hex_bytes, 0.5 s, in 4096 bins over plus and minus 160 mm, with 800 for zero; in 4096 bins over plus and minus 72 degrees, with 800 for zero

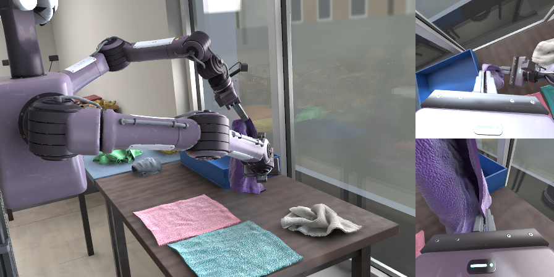R 135 477 1328, 4 53 85, 100 0 -5, 3. L 96 281 1353, 47 85 24, 6 24 -97, 4. Base. Camera 544, -2 25 97, 100 8 0

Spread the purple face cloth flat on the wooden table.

7F47F97F2800800800FF6800800800800800800FFF800800800
